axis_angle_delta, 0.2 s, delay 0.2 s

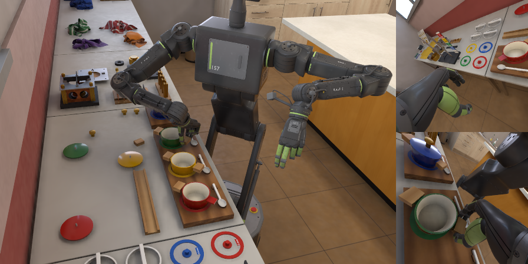R 230 -109 64, 0 -1 -100, -100 8 0, 36, tips 15 19 124, 24 71 126, 7 71 126, -10 43 56, -22 41 51. L 392 313 224, -1 0 -100, -100 0 1, 56, tips 15 -12 124, 24 -82 126, 6 -82 125, -10 -40 66, -22 -39 59. Base. Camera 1356 384 936, -77 -30 -56, -39 92 4

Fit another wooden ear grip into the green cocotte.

right position: 0.2 -0.1 0.4; rotation: 0.53 0.17 -0.83 0.6; gripper: 5.4; thumb: 0.0 -0.8 0.0; index: 0.0 1.1 0.0; middle: 0.0 0.9 0.0; ring: 0.0 -0.3 0.5; little: 0.1 -0.2 0.5
left position: 3.3 -9.3 -2.4; rotation: 0.43 -0.28 -0.86 0.8; gripper: 5.6; thumb: 0.0 0.1 0.0; index: 0.0 0.0 0.0; middle: 0.0 0.0 0.0; little: 0.0 0.0 -0.1
